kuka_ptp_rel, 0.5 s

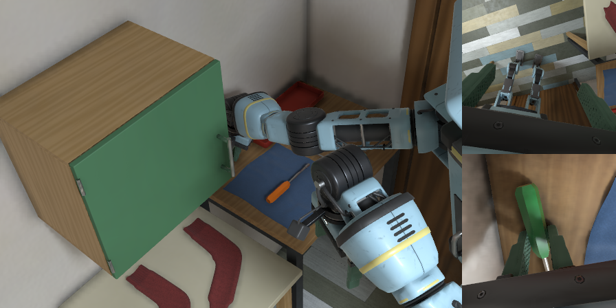R joints 91 29 113 48 94 61 55, 405 -750 17, 13 -15 -98, -68 71 -20, 24. L joints 118 1 -67 75 99 -116 78, 430 -31 414, -1 0 -100, 0 -100 0, 110. Torso joints 492. Base. Camera 747 514 1266, -19 -70 -69, -94 34 -8

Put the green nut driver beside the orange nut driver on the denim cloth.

R: PTP_REL {A1 2.27, A2 -1.12, A3 -1.02, A4 3.14, A5 -0.38, A6 0.93, A7 -1.49}
R: GRIP(15.0)
L: PTP_REL {A1 -0.01, A2 0.15, A3 0.06, A4 0.24, A5 0.06, A6 -0.02, A7 0.11}
